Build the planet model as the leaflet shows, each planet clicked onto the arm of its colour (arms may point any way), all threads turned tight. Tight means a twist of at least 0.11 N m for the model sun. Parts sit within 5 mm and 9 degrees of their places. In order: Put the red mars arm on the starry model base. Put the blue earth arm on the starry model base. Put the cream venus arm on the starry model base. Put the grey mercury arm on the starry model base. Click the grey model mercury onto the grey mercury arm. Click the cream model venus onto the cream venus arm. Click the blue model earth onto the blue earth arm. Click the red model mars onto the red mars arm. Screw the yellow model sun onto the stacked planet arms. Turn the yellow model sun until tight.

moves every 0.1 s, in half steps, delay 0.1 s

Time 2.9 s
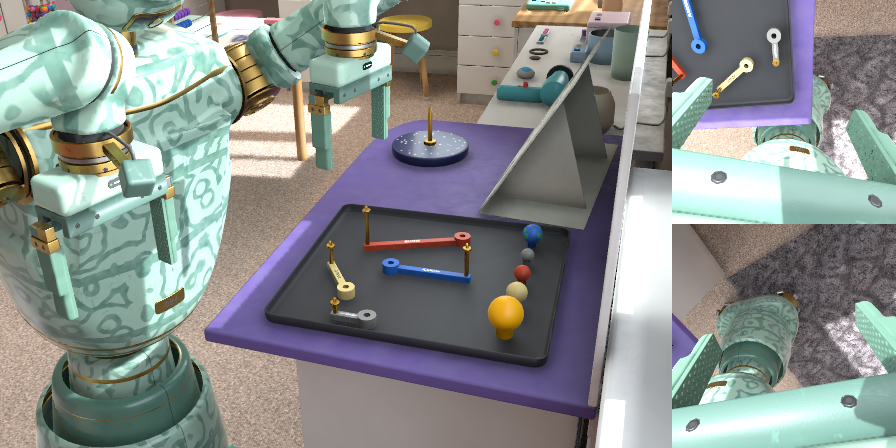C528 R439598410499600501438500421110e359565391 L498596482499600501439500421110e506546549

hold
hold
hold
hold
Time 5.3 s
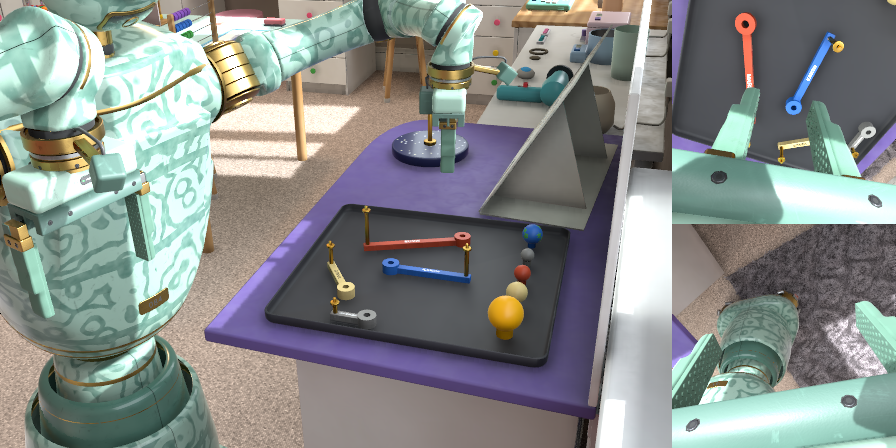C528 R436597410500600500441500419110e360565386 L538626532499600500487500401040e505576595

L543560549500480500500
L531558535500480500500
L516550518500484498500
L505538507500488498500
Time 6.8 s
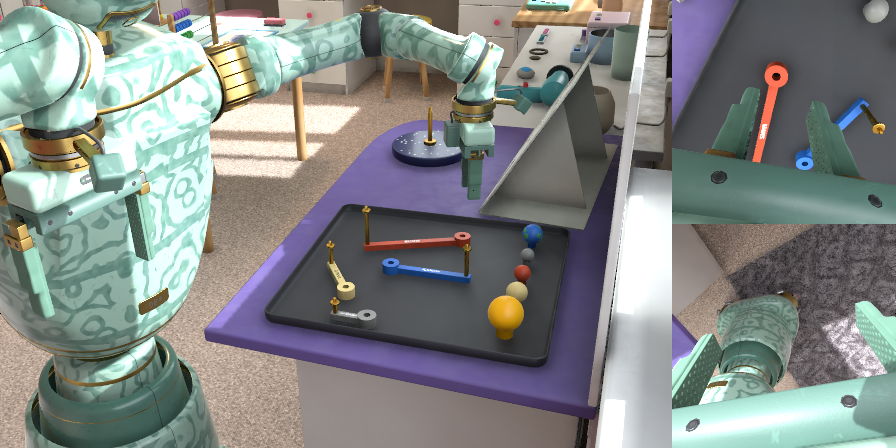C528 R436597410500600500441500419110e360565386 L547642543500600500505500400040e502585602

hold
L490522499500500502497
L486548503
L485574507
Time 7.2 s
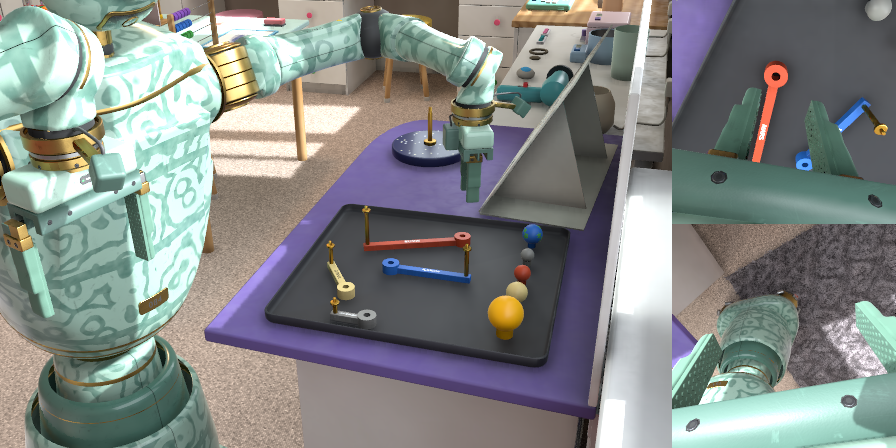C528 R436597410500600500441500419110e360565386 L547647543499600500505500400037e502586602

L483588506502502500500
L485580505
L490560501
L492540499
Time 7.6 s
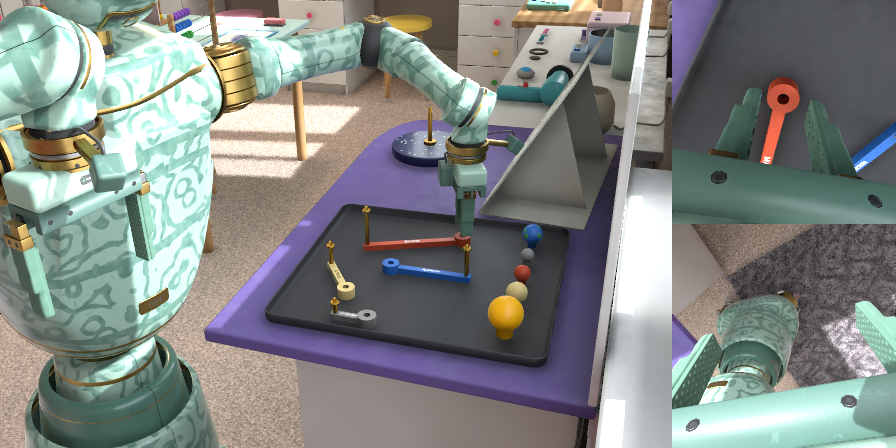C528 R436597410500600500441500419110e360565386 L545663545499600501504501400037e502590602

L492528497
L492514497
hold
hold
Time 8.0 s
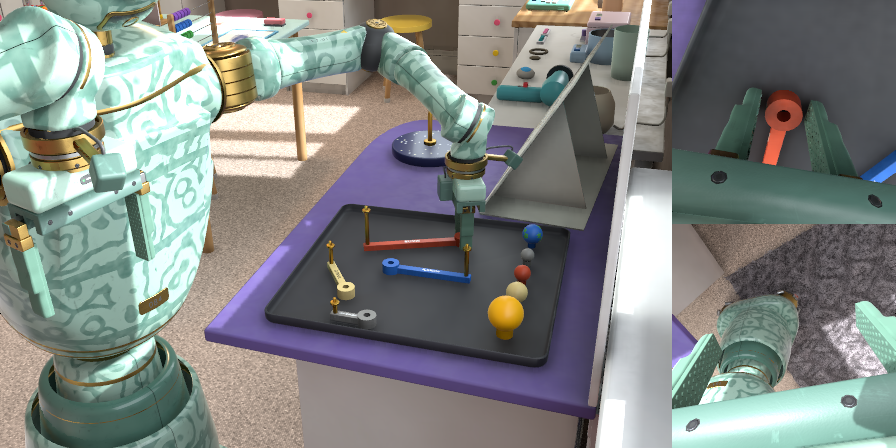C528 R436597410500600500441500419110e360565386 L545667545499600501504501400037e502591602

L492498499500500500480
hold
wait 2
L492496497
L494478497
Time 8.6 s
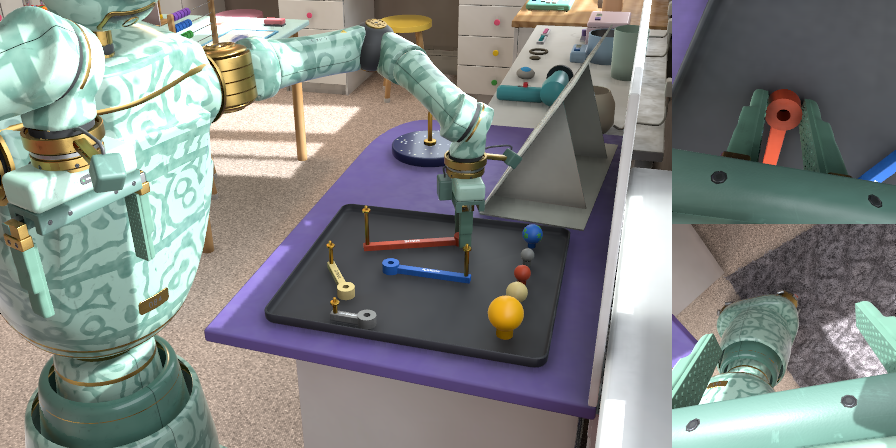C528 R436597410500600500441500419110e360565386 L545667545500600501504501400027e502591602

L494456497
L492434497
L492416499
L493402511
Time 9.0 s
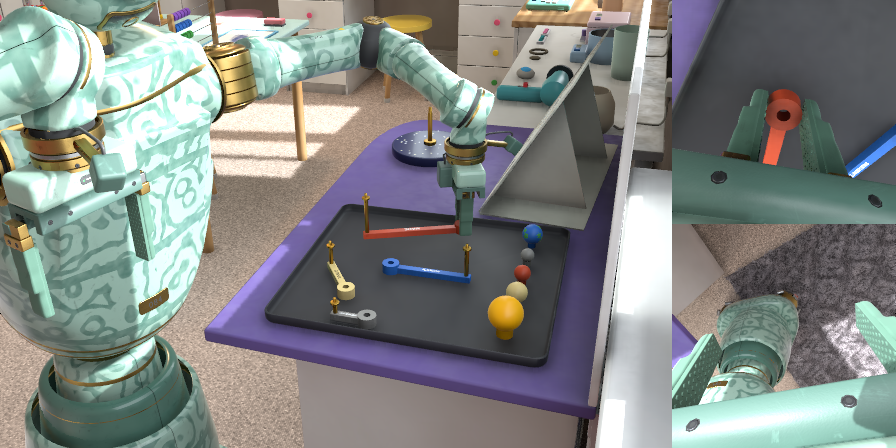C528 R436597410500600500441500419110e360565386 L545657545500600500504500400027e501589604

L493398527
L493410554500498502500
L492428578
L492454596
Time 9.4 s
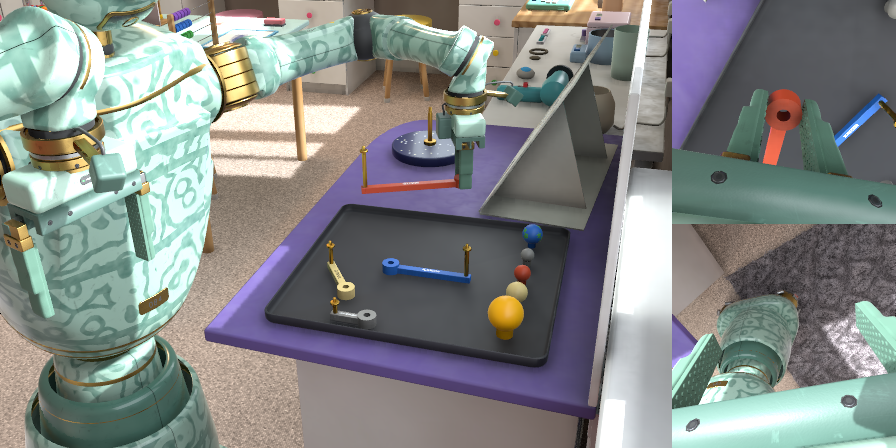C528 R436597409500600500441500419110e360565386 L545640551500600500504500400027e497588608

L493474606502496502500
L493488610
L493494610
L491496612500498502500
